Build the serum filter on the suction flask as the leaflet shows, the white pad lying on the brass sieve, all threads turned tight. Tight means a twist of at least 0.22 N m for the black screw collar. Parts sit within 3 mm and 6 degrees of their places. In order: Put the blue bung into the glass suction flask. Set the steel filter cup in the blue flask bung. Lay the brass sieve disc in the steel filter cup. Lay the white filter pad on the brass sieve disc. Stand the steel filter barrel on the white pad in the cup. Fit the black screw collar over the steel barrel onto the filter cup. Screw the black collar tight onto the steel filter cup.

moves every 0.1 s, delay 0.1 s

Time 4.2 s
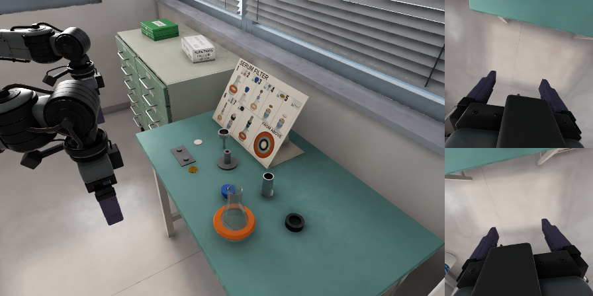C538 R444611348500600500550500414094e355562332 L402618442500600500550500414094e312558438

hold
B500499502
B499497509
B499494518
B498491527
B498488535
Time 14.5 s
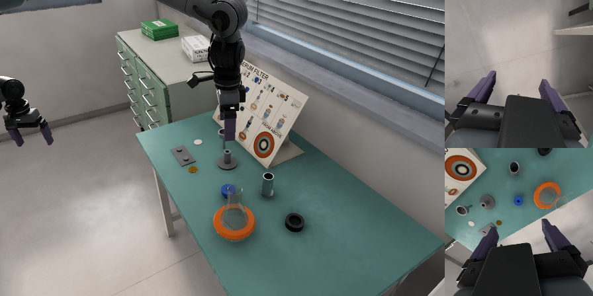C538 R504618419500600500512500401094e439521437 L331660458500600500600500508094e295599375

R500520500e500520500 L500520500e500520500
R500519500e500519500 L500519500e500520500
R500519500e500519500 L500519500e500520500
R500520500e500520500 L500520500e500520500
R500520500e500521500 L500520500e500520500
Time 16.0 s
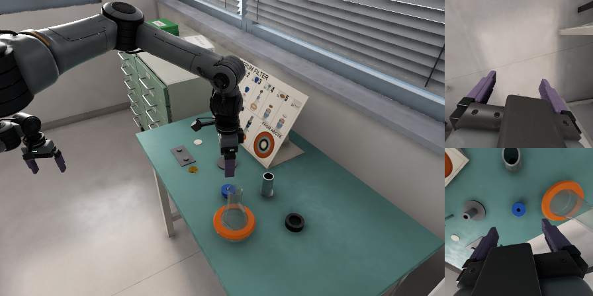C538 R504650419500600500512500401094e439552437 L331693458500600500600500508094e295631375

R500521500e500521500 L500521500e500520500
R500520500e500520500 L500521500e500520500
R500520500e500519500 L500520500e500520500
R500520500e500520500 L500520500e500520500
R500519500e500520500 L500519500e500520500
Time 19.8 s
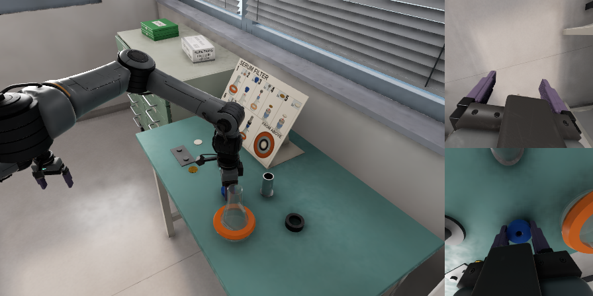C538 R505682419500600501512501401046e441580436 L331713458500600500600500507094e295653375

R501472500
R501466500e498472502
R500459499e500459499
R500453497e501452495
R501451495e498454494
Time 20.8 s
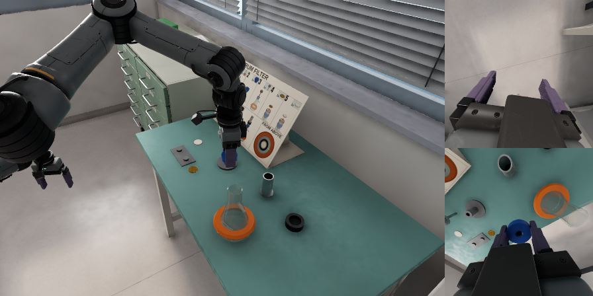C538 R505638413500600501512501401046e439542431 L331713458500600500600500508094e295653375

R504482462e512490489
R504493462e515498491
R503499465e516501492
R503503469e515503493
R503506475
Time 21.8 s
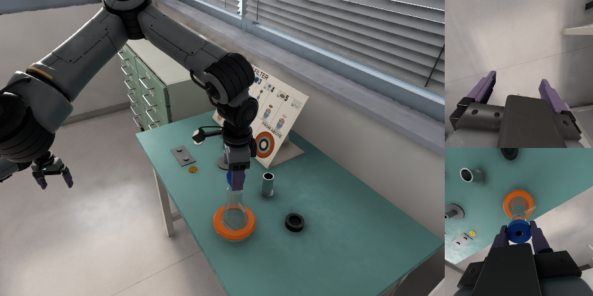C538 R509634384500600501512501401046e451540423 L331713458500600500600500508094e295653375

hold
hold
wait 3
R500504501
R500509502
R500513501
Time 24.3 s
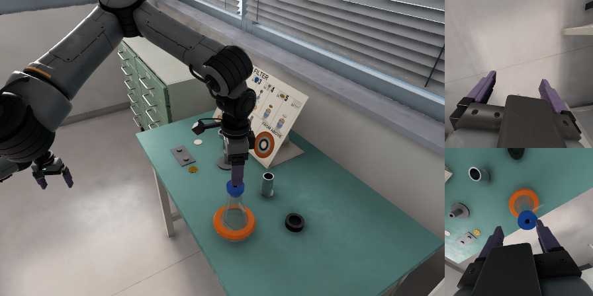C538 R508631392500600500512500401070e446537425 L331713458500600500600500507094e295653375

R496506550e482501510
R496509549e485503509
R496511549e488505508
R496513549e491506507
R496513549e493507506
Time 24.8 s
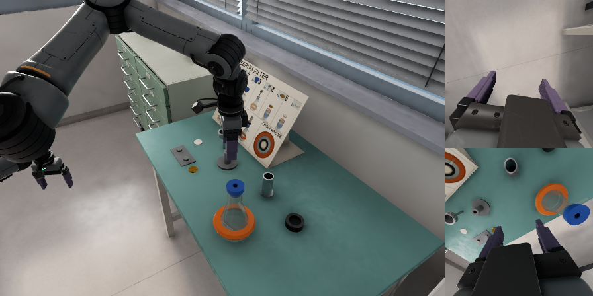C538 R505634420500600500512500401070e437538430 L331713458500600500600500507094e295653375

R496513549e496508505
R496513549e499508504
R496513548e501510504
R497513548e504511503
R497513548e507511501
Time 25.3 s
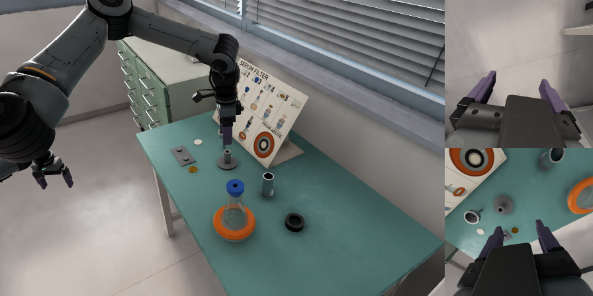C538 R502643450500600500512500401070e436544433 L331713458500600500600500507094e295653375

R497513546
R497512543
R497511539
R497511534
R498511528
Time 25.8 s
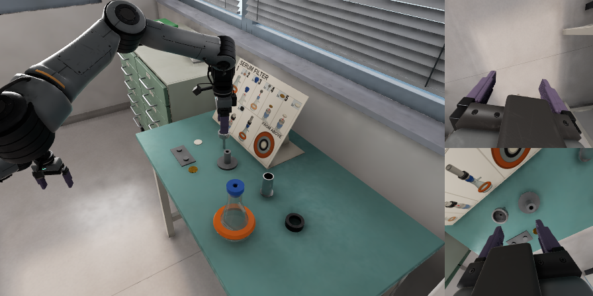C538 R500649472500600500512500401070e441551433 L331713458500600500600500507094e295653375

R499511523
R499512518
R499512511
R499511505
R500507501
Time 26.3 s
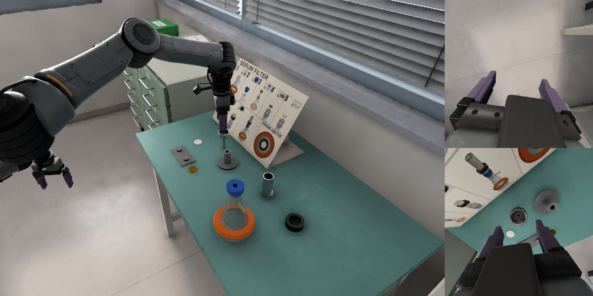C538 R499656484500600500512500401070e448562432 L331713458500600500600500507094e295653375

hold
hold
hold
hold
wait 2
R503508500
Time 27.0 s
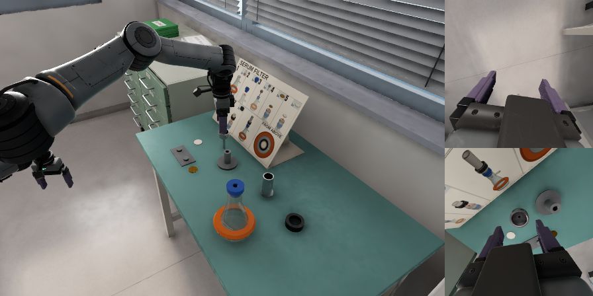C538 R499657484500600500512500401070e448562432 L331713458500600500600500507094e295653375

R506516499
R505520498
R503519499
R501516500
R500511501
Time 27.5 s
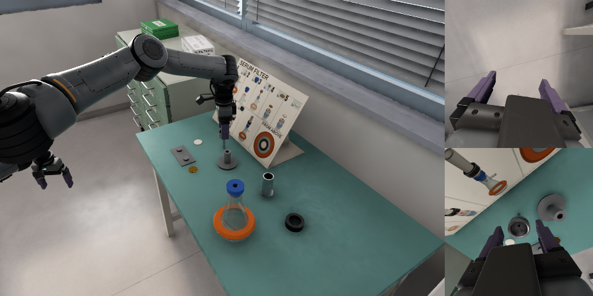C538 R501666484500600500512500401070e451569431 L331713458500600500600500507094e295653375

R500506501
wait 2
R500500500500500500460
R500500500500500500460
R500500500500500500460
hold
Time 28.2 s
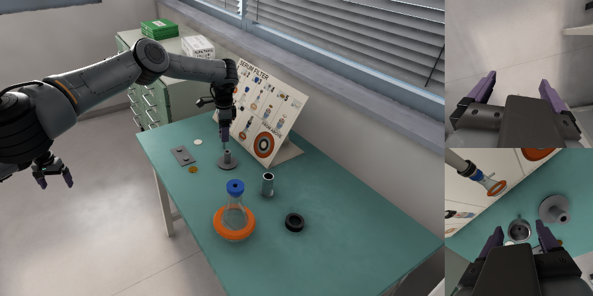C538 R501668484500600500512500401070e452571430 L331713458500600500600500508094e295653375

R500501500500500500460
R500501500500500500460
R500500500500500500490
R500500500500500500490
R500500500500500500490
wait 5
R500491500
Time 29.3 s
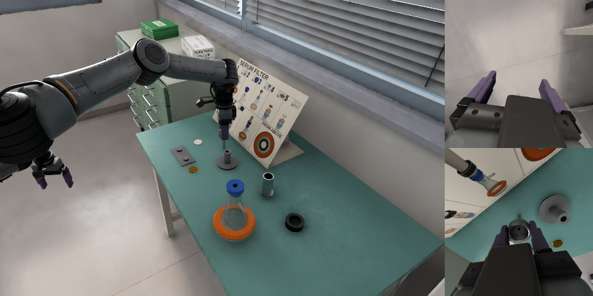C538 R501668484500600500512500401045e452571430 L331713458500600500600500508094e295653375

R500481499500501500500
R500472495500502500500
R501468487500502500500
R502467475500503500500
R502469464499504500500
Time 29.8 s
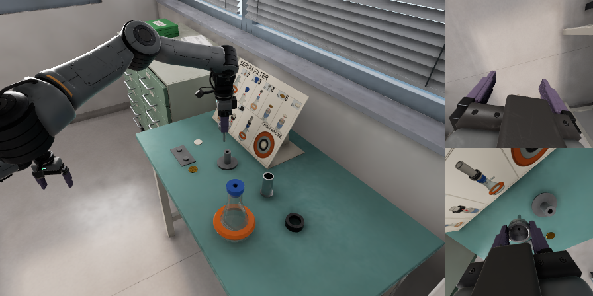C538 R502653478500600501508501400045e445557433 L331713458500600500600500508094e295653375

R502473456499504500500
R503477452499505500500
R503480451499505500500
R503481451499504501500
R503481451499504501500
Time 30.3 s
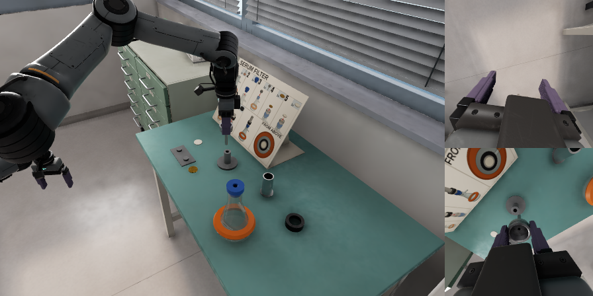C538 R503641454500600501500501400045e437546433 L330713458500600500600500507094e295653375

R503482451500504500500e497484495
R503482451500504500500
R503481451499504500500
R503481451499504501500
R503481451499504501500
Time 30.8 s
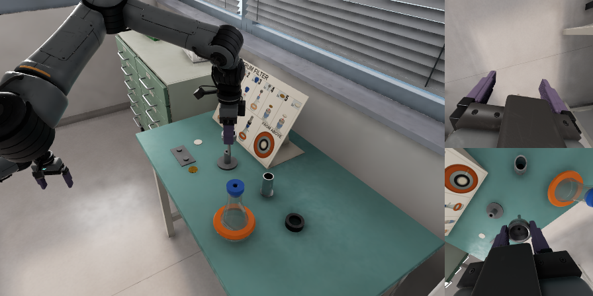C538 R506630424500600501491501400045e435537430 L330713458500600500600500508094e295653375

R504482452499504500500e508482486
R503482453499504500500e509476481
R503483456499504500500e510483484
R503484460500504500500
R502487464500503500500
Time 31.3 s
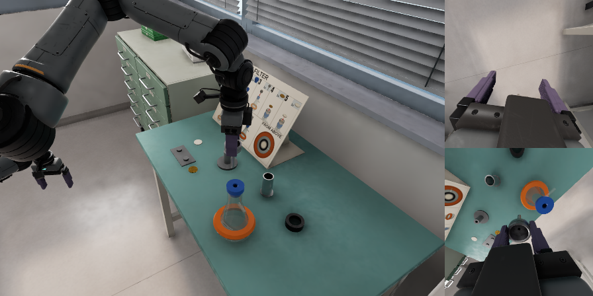C538 R508621401500600501484501401045e439529423 L331713458500600500600500507094e295653375

R502489468499503501500
R502492473
R502495478500502500500
R501499485
R500503491
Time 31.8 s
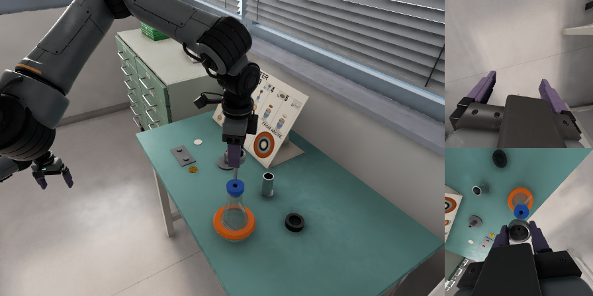C538 R509616386500600501479501402045e445527419 L331713458500600500600500507094e295653375

R500503496
hold
hold
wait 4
R500504501
R500508501
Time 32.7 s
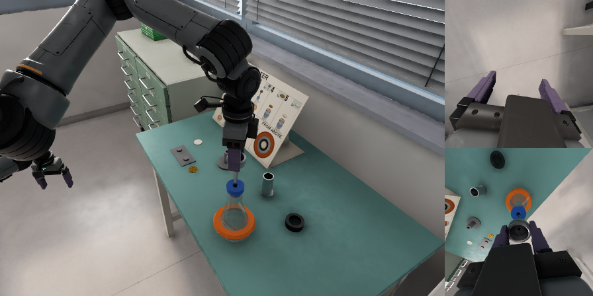C538 R509617384500600500480500402045e446527419 L331713458500600500600500507094e295653375

R500510501
R500510500
R500509499
R500507500
R500504500
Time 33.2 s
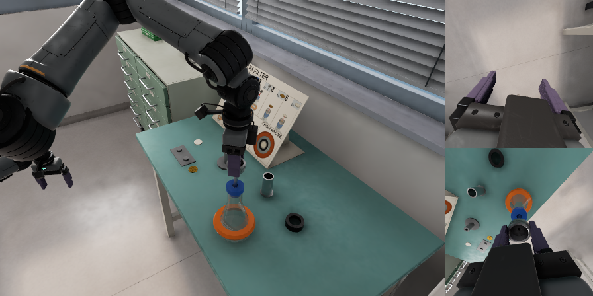C538 R509623385499600501480500402045e448530420 L331713458500600500600500507094e295653375

hold
hold
hold
R500508501
R500517501e505505501
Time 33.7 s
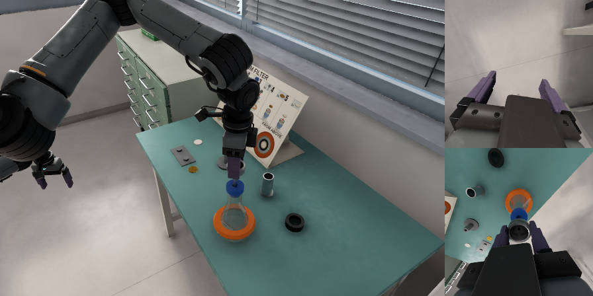C538 R509624385500600501480500402045e448530420 L331713458500600500600500507094e295653375

R500520500
R500518499
R500514500
R500510500500500500524
R501505500
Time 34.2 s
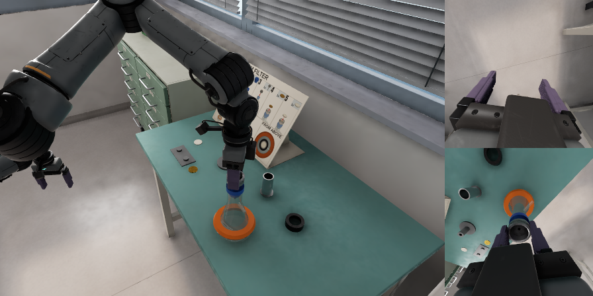C538 R509634385499600500480500402045e451535421 L331713458500600500600500508094e295653375

hold
R500500500
hold
hold
hold
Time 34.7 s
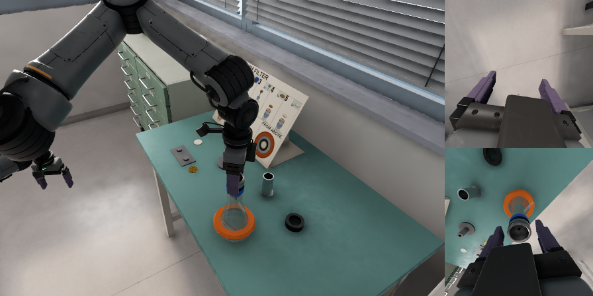C538 R509634385499600500480500402069e451535421 L331713458500600500600500508094e295653375

hold
R500492501500501500500
R499483503
R494480511500502500500
R488482522500503500500
R482488533500504500500
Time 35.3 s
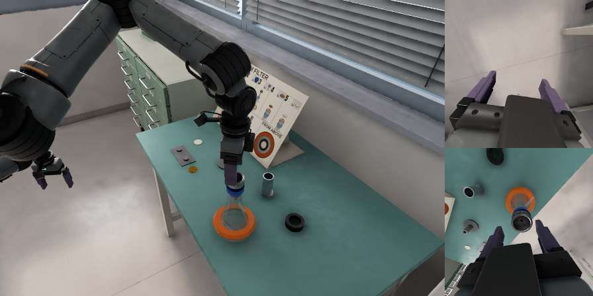C538 R507628388500600500477500403069e447532421 L331713458500600500600500507094e295653375

R478496539500504500500e466493512
R476503542500505500500e466496512
R476509542500505500481e469501513
R477517541500505500500e473506513
R478523539500505500500e478510512
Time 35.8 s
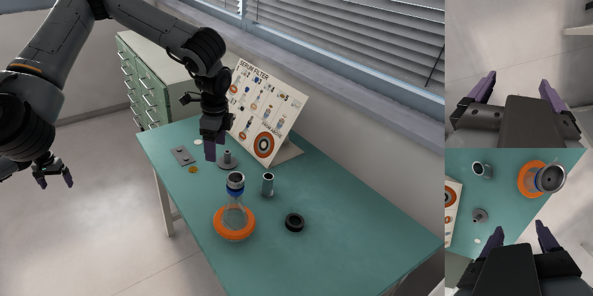C538 R494628410500600500468500405069e429530428 L331713458500600500600500508094e295653375

R480527536500504500500
R481530534500504500500
R482533533500505500500
R482534532501505500500
R483533531501505500500
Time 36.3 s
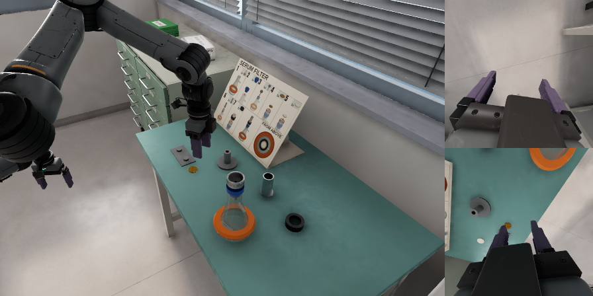C538 R482647431500600500459500409050e418540436 L331713458500600500600500507094e295653375

R483532530500504500500e492515507
R485530528500504500500
R486527525501504500500
R488525521501503500500
R490523518500503500500
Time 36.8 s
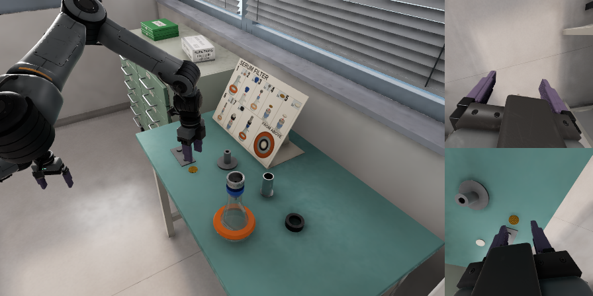C538 R474662445499600500452500412050e415547439 L331713458500600500600500507094e295653375

R493520514500503499500
R494517511
R496515506500501500500
R499512502
R500506501
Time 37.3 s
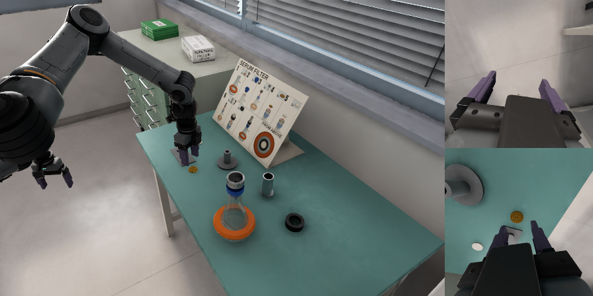C538 R470672451500600500449500414050e414554441 L330713458500600500600500508094e295653375

hold
hold
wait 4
R503508500
R505516500
R504519499e509512501
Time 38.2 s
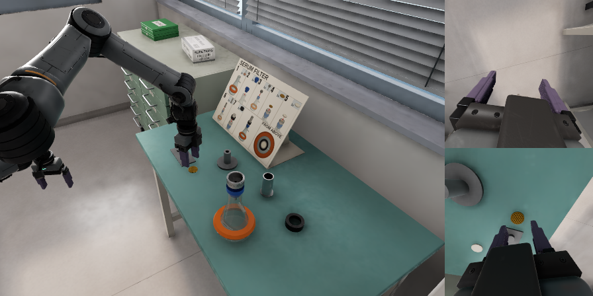C538 R471676451500600500449500414050e416558441 L331713458500600500600500507094e295653375

R502518500
R501516500
R500511500
R500507500
R500504501
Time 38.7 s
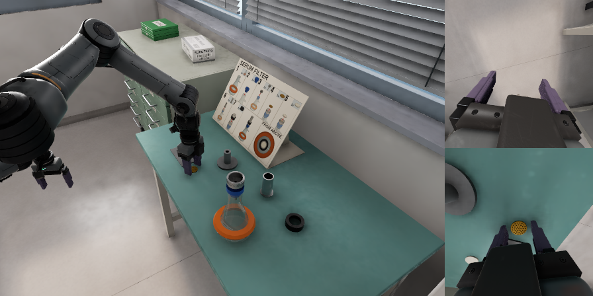C538 R472684451500600500449500414050e418564442 L331713458500600500600500508094e295653375

hold
R500501500
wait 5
R500501500500500500480
hold
hold
hold
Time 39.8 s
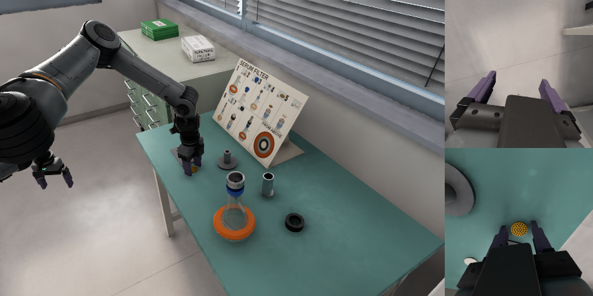C538 R472685451500600500449500414048e418564442 L331713458500600500600500507094e295653375

hold
hold
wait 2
R500493499
R502483496
R505475491
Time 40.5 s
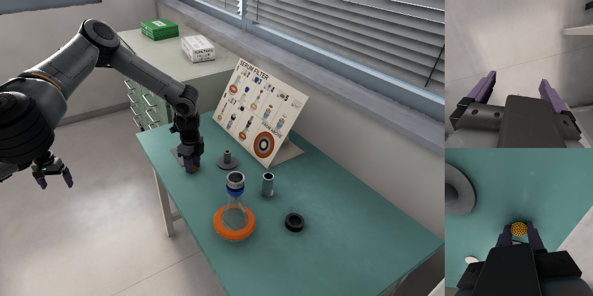C538 R472681450500600500449500414034e417561442 L330713458500600500600500508094e295653375

R509471484
R512468477e504478495
R515467471e509476493
R517466468
R518466467500499500500
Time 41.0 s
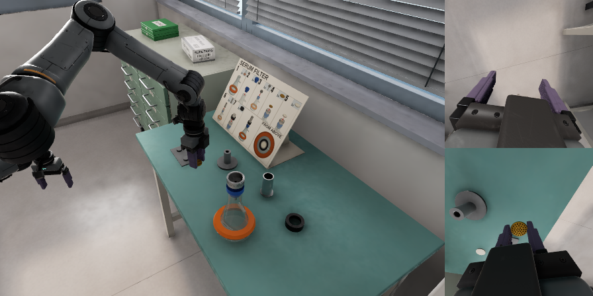C538 R479665439500600500449500414034e419551440 L331713458500600500600500508094e295653375

R518467467
R518467467
R518466466
R518467466e515480488
R518467467
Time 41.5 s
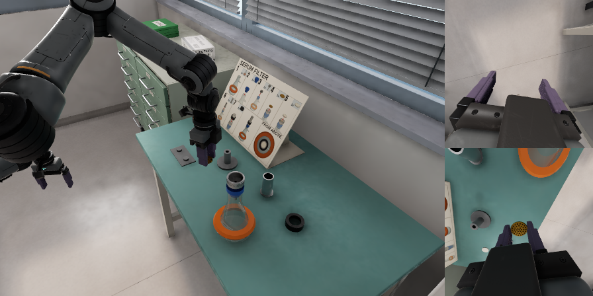C538 R490644419500600501450501414034e427538433 L331713458500600500600500508094e295653375

R518467466
R518468466500499501500
R518470466
R517475468
R516481469499500500500
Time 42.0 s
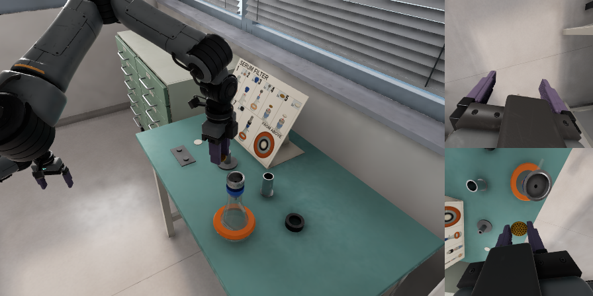C538 R499628402500600501450501413034e434532427 L331713458500600500600500508094e295653375

R515487471e518494487
R515493474e519496487
R513499477e518500490
R510503481e515502492
R507506488
